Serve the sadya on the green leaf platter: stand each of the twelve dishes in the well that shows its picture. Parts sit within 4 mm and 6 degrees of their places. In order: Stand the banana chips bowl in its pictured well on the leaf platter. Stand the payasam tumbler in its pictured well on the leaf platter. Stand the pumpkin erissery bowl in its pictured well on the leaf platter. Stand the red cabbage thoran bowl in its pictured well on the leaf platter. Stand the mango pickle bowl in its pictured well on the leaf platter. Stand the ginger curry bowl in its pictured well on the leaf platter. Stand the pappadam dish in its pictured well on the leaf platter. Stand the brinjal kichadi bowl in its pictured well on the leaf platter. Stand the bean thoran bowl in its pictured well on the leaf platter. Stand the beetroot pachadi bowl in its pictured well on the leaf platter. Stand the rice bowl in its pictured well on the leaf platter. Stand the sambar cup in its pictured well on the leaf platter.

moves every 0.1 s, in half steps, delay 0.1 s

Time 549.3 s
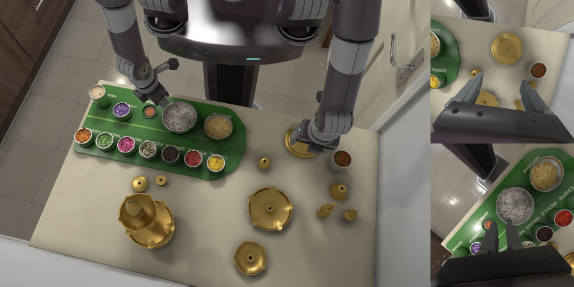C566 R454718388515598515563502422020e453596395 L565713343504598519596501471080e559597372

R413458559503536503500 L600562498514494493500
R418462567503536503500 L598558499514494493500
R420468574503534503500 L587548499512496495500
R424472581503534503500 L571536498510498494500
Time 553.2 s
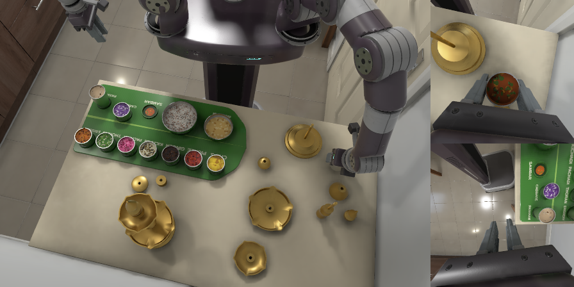C566 R410705437521598502491504400020e431588434 L594741342509594534597499476059e579628354

L431440517500492500500
L407444521499490502500
L396448524501490502500
L392452525501488502500
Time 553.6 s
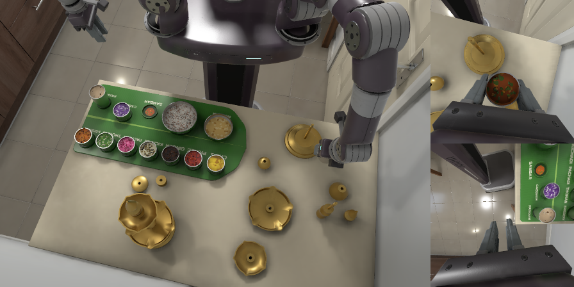C566 R410705437521598502491504400020e431588434 L579730346507594533598499481059e570616358

L391456527501488502500
L393462529501488502500
L390466530502488501500
L390470532502488501500
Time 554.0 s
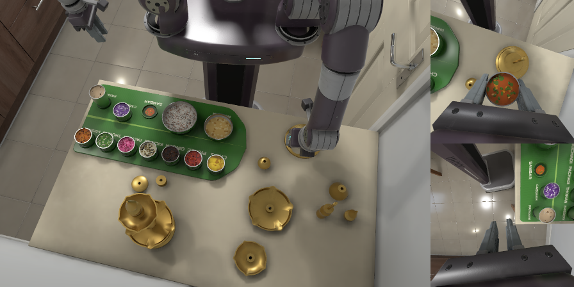C566 R410705437521598502491504400020e431588434 L557721351505594534599499489059e557607363

L388472532501488502500
L387478534501490502500
L389484536501490502500
L388492540499488502500
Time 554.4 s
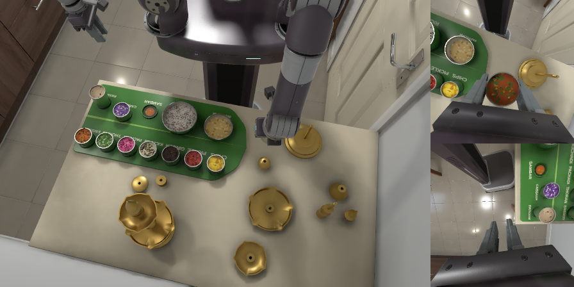C566 R410705437521598502491504400020e431588434 L533716357503594534600499496059e543603369

L390498541499488502500
L389506542501488502500
L391512543501488504500
L393514544501488504500
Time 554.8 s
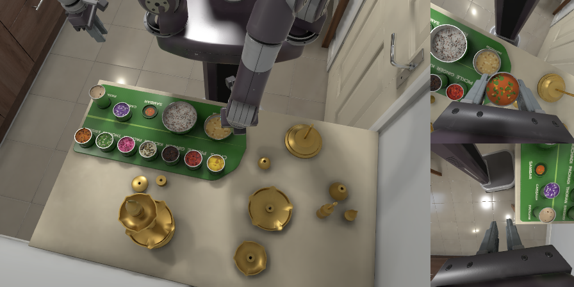C566 R410705437521598502491504400020e431588434 L510717366500594534600499504059e530603375

L392516545499488502500
L392516545499490502500
L391514543501490502500
L389512542501488502500
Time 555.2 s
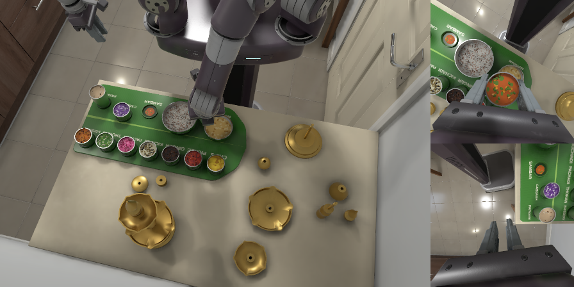C566 R410705437521598502491504400020e431588434 L488720375497594534599499511059e517607380

L390510541499488502500
L390508541499488502500
L390508541501488502500
L388512540501488502500
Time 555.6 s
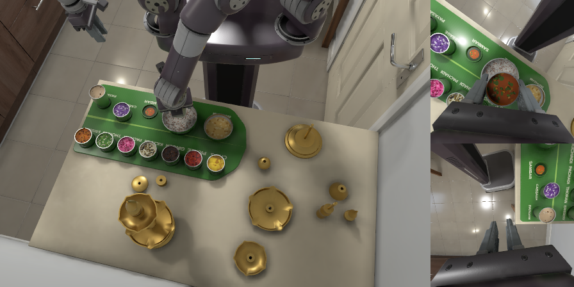C566 R410705437521598502491503400020e431588434 L465723383495594534598499519059e505612386

L393518537499490504500
L411526530499490504500
L434534522499492502500
L461528512501494502500
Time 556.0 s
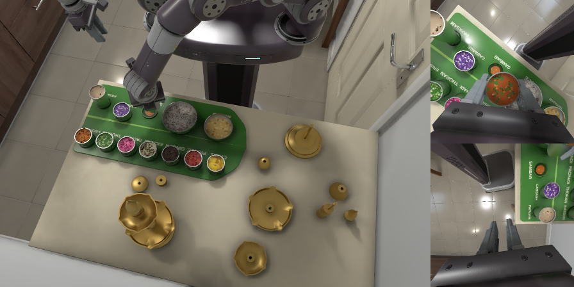C566 R410705437521598501491503400020e431588434 L444727390492594533597499526059e494622391

L484518506
L496508501499498502500
hold
hold
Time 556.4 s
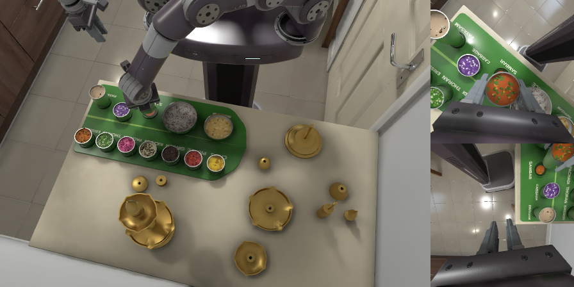C566 R410705437521598501491503400020e432588434 L441731391490594533596500528059e491627392

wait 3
L504498499
hold
L504498499
hold
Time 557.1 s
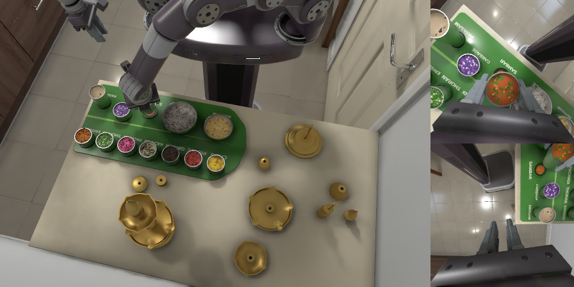C566 R410705437521598501491503400020e431588434 L441731391490594533596500528059e491627392

hold
hold
L499516510499500502500
L495534519
L497544518
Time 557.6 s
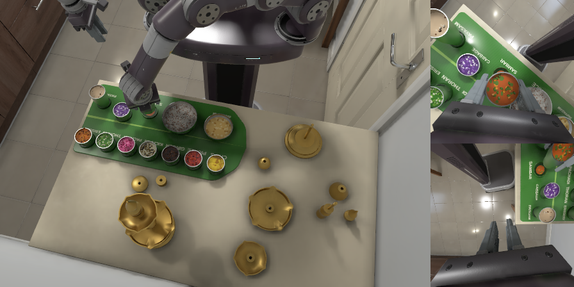C566 R410705437521598501491503400020e431588434 L441732392490594533596500528059e491628392

L497540510499500502500
L501530504
L502518501
L502508501
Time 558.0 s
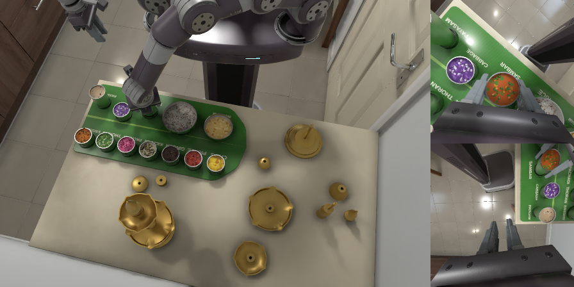C566 R410705437521598501491503400020e431588434 L440741394490594533596501528059e488634393

L502504501500500500513
hold
hold
hold
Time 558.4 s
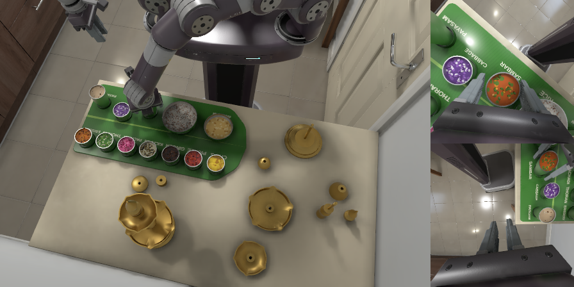C566 R410705437521598501491503400020e431588434 L440742394490594533596501528072e488636392

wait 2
L502480501
L502458501
L506434500
L516424500
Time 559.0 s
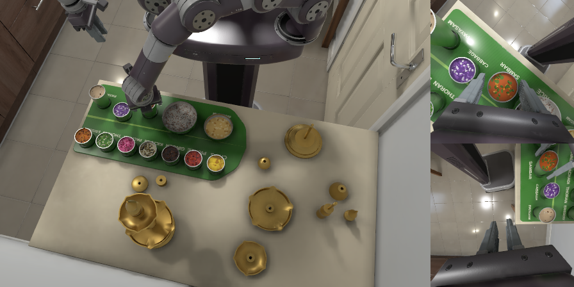C566 R410705437521598501491503400020e431588434 L440737394489594533596501528072e489632393

L535420499
L556424501500500500500
L568426502
L570430500
